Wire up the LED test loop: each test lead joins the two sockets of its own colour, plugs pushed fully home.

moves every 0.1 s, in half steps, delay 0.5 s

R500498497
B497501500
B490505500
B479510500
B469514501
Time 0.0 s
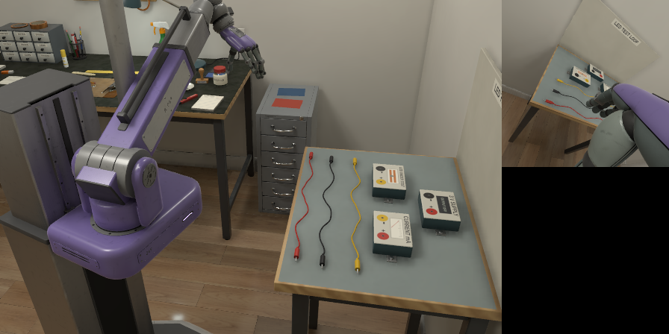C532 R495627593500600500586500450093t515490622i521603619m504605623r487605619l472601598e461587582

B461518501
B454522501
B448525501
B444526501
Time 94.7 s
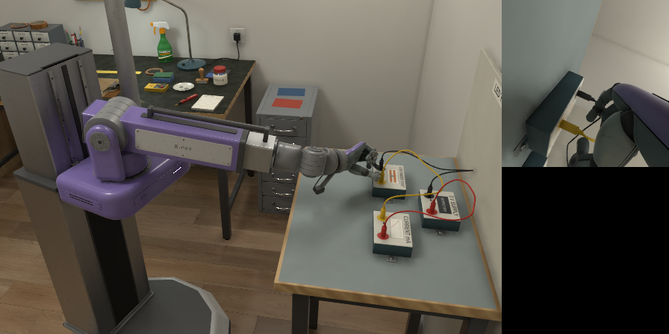C532 R587680531592534480522498597012t516525604i517569605m507534578r492530570l482530562e512657517

R470416507i500502502
R480446502
R492480500
hold
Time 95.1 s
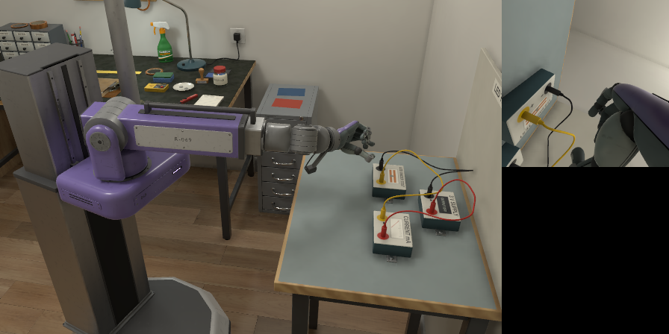C532 R581663532592534480522498597030t515514610i515582610m506536586r492530575l482532566e506644518

hold
R499498499
hold
hold
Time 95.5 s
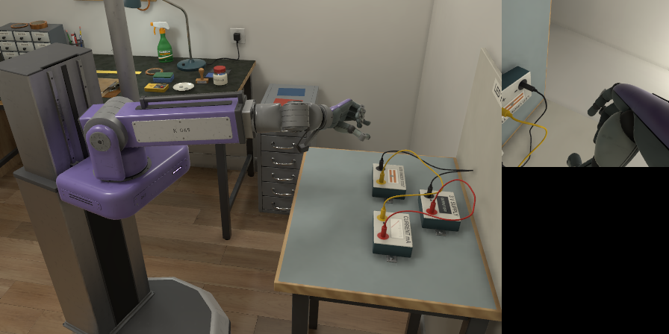C532 R576650534592534480523498597036t515510613i515585614m506536587r492532578l482532570e501632520

hold
hold
hold
hold
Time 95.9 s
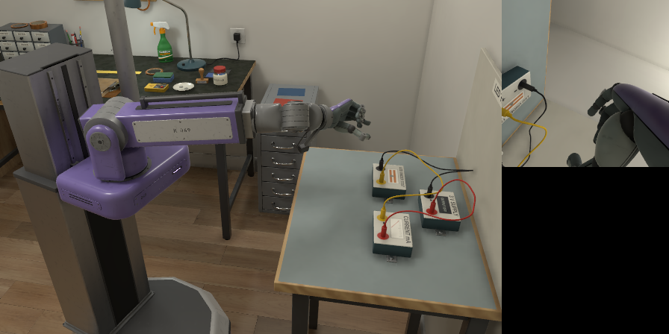C532 R577650534592534480522498597036t515510613i515585614m506536587r492532578l482532570e501632520

hold
hold
hold
hold
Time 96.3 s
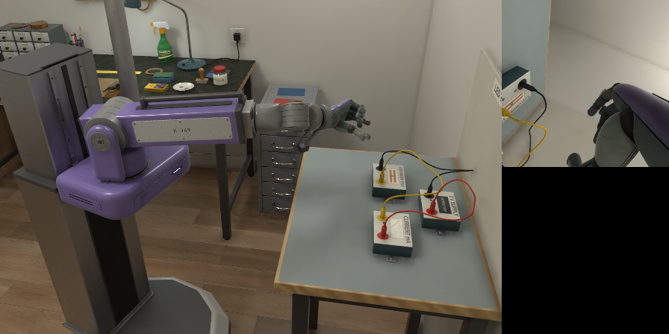C532 R577650534592534480522498597036t515510613i515585614m506536587r492532578l482532570e501632520

done
